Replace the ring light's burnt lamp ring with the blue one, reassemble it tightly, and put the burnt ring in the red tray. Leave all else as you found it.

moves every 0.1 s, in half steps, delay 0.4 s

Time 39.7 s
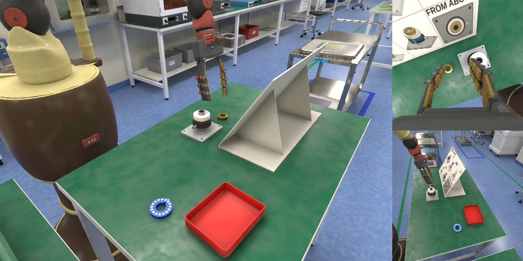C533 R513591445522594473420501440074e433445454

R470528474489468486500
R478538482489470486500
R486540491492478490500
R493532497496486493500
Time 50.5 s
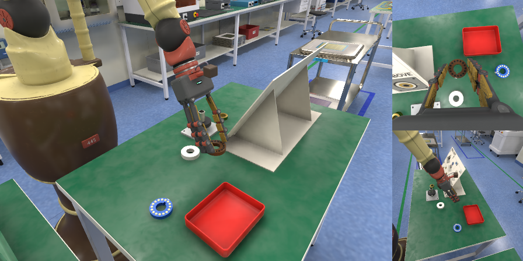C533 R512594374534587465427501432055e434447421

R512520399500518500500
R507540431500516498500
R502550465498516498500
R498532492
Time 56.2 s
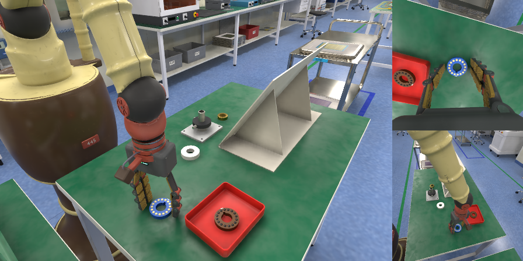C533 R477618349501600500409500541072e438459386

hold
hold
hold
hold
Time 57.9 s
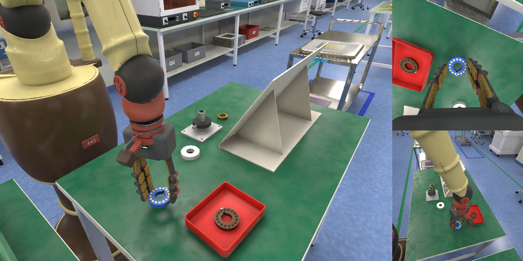C533 R478606353501600499403502524054e433448394

R526486588500464500500e520490545
R526488588502464500500e518494545
R526488588502464498500e516494544
R526486588502462498500e516494546
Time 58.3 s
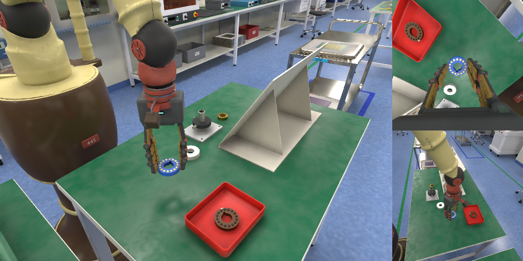C533 R484598372501600500400501494054e435442406

R524486589502462500500e516496546
R526486588502464500500e516498546
R526488588502464500500e516500544
R526488588502464500500e516500544
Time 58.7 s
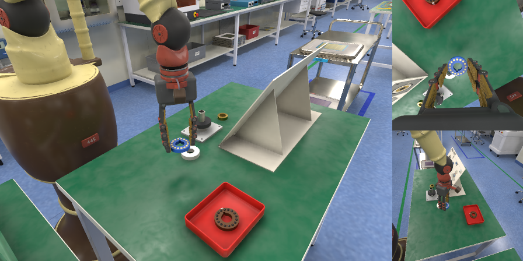C533 R490596391501600499406501467054e437439417

R525488587502464500500e516502544
R525486587502464500500e514502544
R526486588502462500500e514504544
R525490585502462500500e517506541
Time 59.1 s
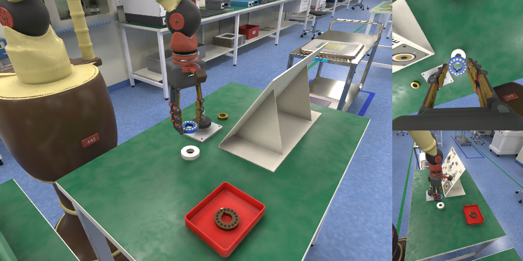C533 R495594408501600499416500446054e439438427

R520508563502464500500e525516529
R513524538502466500500e532524515
R503522516502478500500e526520505
Re512510499
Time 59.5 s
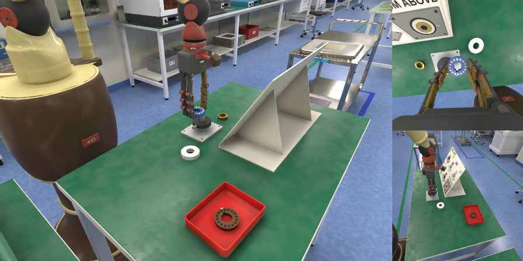C533 R502592429500600499436500423054e441438438

R496496499502500498500
hold
hold
R498498500
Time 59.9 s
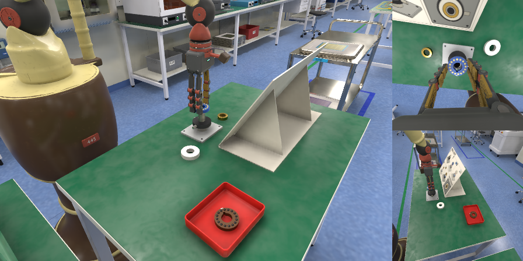C533 R504596435500600500450500413054e445440440

R498502500
R496504501
R496506501
R496508501
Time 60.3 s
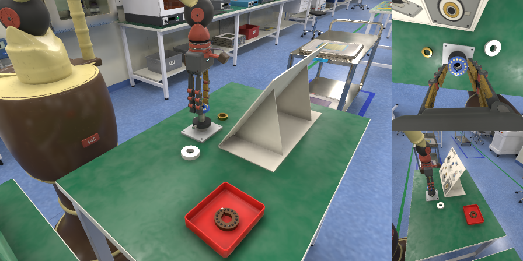C533 R503596435501600500450501414054e444440440

R498508498
R498508498
R496508501
R496508501
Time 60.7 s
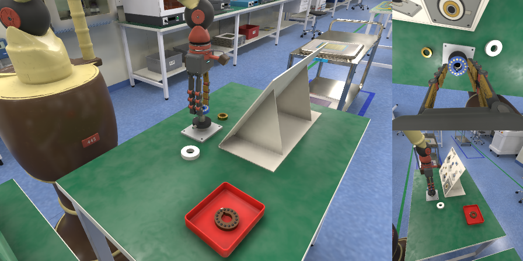C533 R503598435501600500450501414054e446441440

R496508501
R496508501
R496508501
R496508501
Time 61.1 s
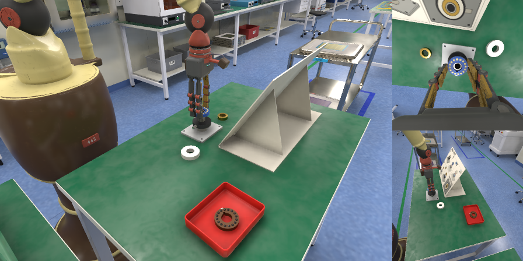C533 R503601435501600500450501414054e447443440

R496508501
R496508501
R496508501
R496510501
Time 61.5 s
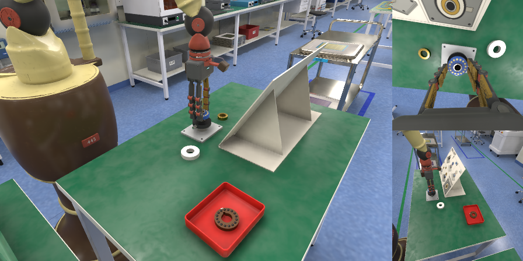C533 R503603435501600500450501414054e449444440

R496508501
R496506499
hold
hold
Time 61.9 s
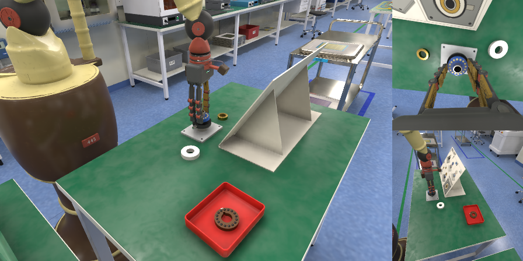C533 R504606435501600500450501414054e450446439

R496498501500500500515
R496498501500500500514
hold
hold
